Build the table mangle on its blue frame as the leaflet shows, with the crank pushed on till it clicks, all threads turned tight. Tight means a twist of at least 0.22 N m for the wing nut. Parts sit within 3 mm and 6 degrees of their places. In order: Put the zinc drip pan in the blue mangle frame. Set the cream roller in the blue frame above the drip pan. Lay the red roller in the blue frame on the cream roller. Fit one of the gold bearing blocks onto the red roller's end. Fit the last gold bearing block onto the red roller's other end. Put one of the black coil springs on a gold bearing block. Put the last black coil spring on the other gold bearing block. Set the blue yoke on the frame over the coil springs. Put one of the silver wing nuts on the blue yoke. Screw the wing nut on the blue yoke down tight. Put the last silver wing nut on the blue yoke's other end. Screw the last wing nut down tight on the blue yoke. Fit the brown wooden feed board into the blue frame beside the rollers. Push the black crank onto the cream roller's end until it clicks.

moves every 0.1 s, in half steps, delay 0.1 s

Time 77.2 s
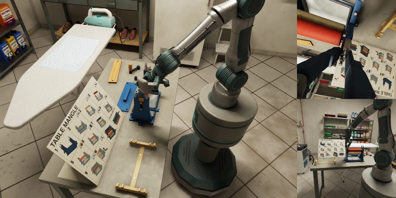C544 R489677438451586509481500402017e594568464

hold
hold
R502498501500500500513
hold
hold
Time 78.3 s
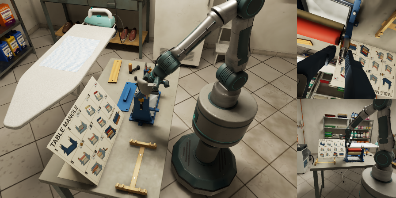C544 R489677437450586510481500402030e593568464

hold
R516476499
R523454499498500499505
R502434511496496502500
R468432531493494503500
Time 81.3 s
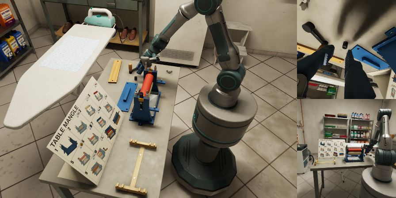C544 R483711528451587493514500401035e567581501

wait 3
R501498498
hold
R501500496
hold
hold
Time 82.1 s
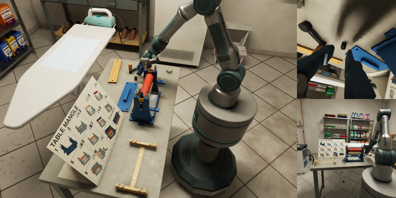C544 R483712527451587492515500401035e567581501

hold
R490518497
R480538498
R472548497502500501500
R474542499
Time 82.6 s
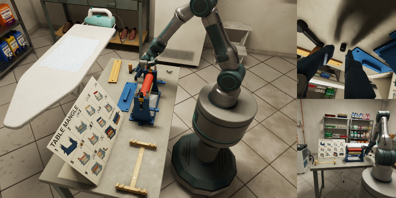C544 R480719527451587493515500401035e561586503

R482530497
R488520499
R496508499
hold
hold
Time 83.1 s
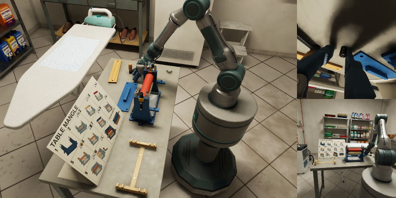C544 R477724527451587493515500401035e557589504

R501496498499500502465
hold
R501498498
hold
hold
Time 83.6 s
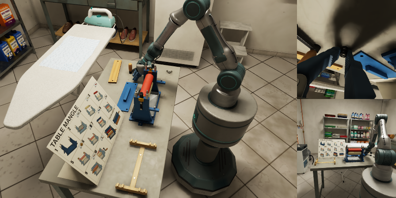C544 R477724527450586492515500401018e557589505

hold
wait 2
R503472502500502500500
R506446509499506502500
R509416519498512503500
R511400525496518502500
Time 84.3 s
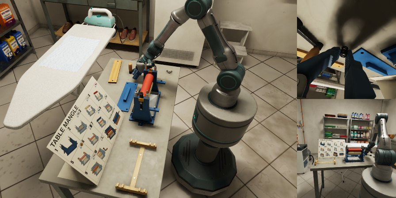C544 R477719528450586493513500401018e560587503

R515390523496522502500
R521388515498522503500
R526390499498520503500
R528390485499516502500
R529396469499514502500
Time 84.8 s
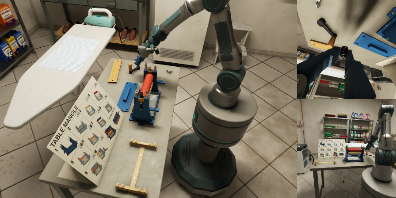C544 R481690532446584500495497400018e581573492

R534402456500514500500
R538412441500514500500
R539420429500510500500
R541432419501508498500
R540442413501506498500
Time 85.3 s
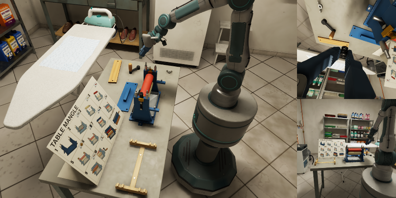C544 R490667518446584506484497401018e603567477

R539458408501504498500
R538476406501502496500
R530506423500502493500
R522534445499500492500
R511550471499500494500
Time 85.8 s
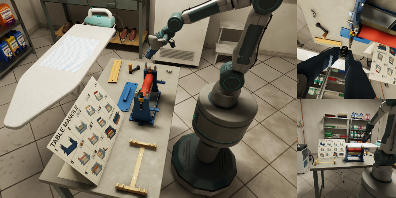C544 R498660498448585510481500402018e616566472

R505548489
R504536498
R503524500
R503510500
hold
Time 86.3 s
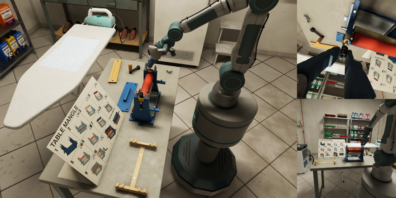C544 R500671495450586510481500402018e612566473

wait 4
R502498501
hold
hold
hold
R502510501
R502524501498500499500
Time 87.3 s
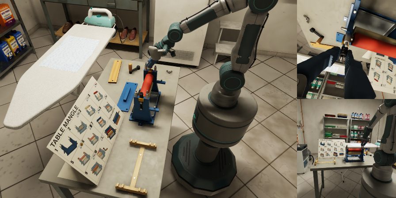C544 R500672495450586510481500402018e611566473

R500528500
R500522500
R503510500
hold
hold
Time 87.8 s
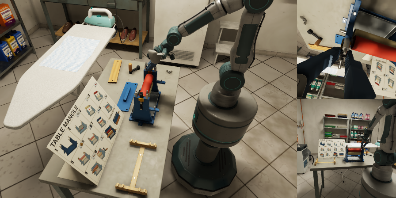C544 R500677495451587509481499402018e608566473

hold
R501498498500500500512
hold
hold
R502498501
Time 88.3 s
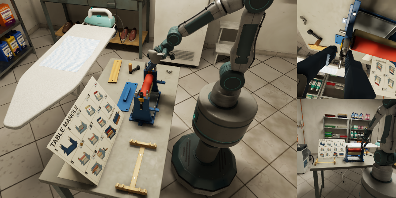C544 R500677495451587509481499402030e608566473

hold
R501498498
R501498496
hold
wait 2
R515476496
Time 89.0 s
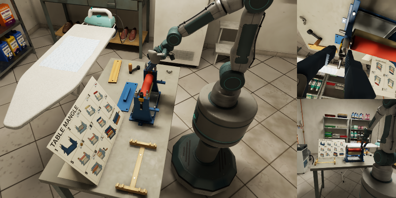C544 R499677495451587509481499402030e608566473

R523450495499502502503
R507424493491516506500
R474416491481530509500
R433426491473542507500
R407446490469546505500
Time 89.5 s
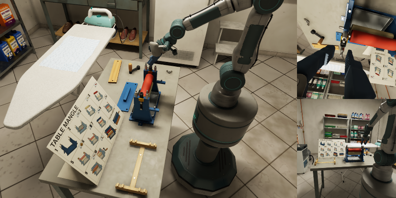C544 R498662493448585509468490406033e614566472

R392482489467548498500
R393516487467550491500
R406552487467552484500
R424576490470554481500
R446596493472556477500
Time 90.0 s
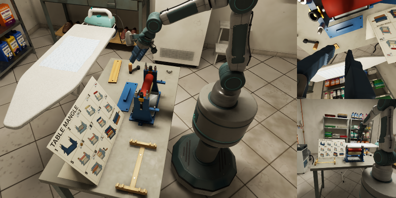C544 R474663490457590505433472431033e590569475

R462606495476558475500
R476610495480560473500
R485610497483560473500
R494602498487556473500
R498590499489550477500
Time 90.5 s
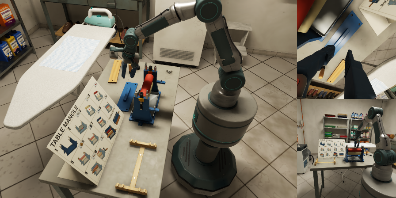C544 R464690489481598502404482480033e560581478

R501572498494540481500
R503556500496532485500
R503538500500522490500
R503524500499514494500
R503510500500508497500
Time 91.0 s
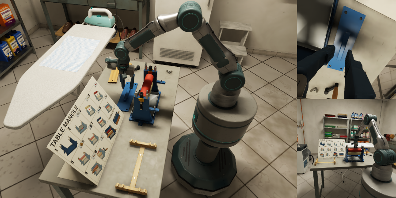C544 R464709489498600500401498514033e545592480

hold
R502498501
hold
R502502501
R503522500
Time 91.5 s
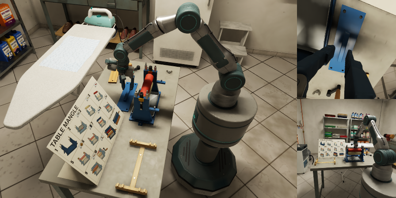C544 R464710489500600500402500518033e544593480

R503544500
R506556499
R506552499
R506538499
R503524500
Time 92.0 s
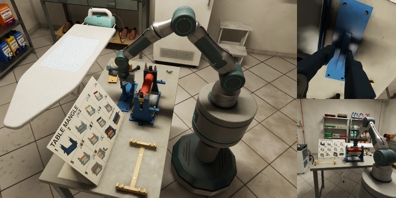C544 R465723489500600500402500517033e539598481

R503512500
hold
hold
R502496501499498502467
hold
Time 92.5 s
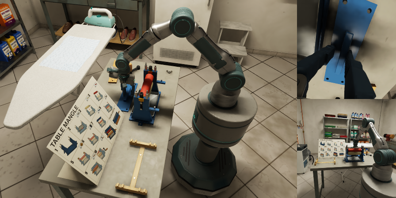C544 R465724488500600500402500517033e539598481

R502496501500500500500
hold
hold
hold
R503470500502500501500
R503442500500502503500
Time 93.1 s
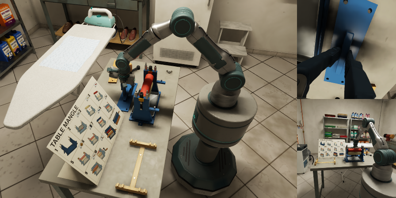C544 R465724489499600499401499517017e539598481

R501406498501504506500
R504388498501506508500
R505378496500506510500
R510378497500504510500
R511382495500504510500
